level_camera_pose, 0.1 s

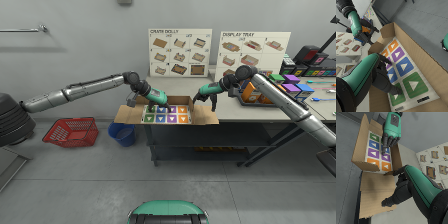R 174 389 400, 0 100 0, -87 0 49, 60, tips 15 -5 125, 14 98 126, 6 43 74, -10 40 66, -22 39 60. L -41 422 396, 0 99 15, -100 0 2, 60, tips 12 4 124, 13 -98 125, 6 -43 73, -10 -40 65, -21 -39 58. Base. Head 0 38. Camera 437, 0 74 68, 100 0 0
R543597350500600500413500549060t500500500i500500500m500500500r500500500l500500500 L490606349500599515400500502060t500500500i500500500m500500500r500500500l500500500 B500500500 E500500

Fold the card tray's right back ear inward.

R535598351500600499412501548061t501500500i500501499m500500501 L489609349498599514400498502059t503500500i502501500r500500499
